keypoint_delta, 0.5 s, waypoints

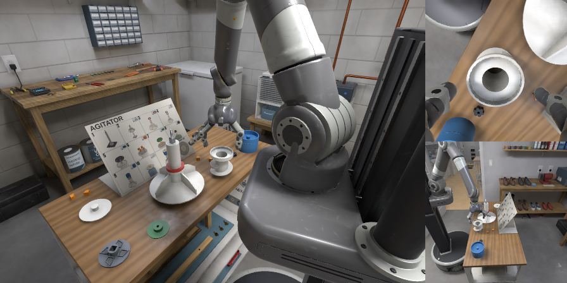R 32 452 784, -2 100 0, -99 -2 16, 113, tips 0 -69 176, 30 122 159, 0 67 179, -30 122 159. Base. Camera 605, -1 49 87, 100 1 0

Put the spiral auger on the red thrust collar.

R501538499492501502506501500t500505500i500503497m500496500r500503497 B500500500
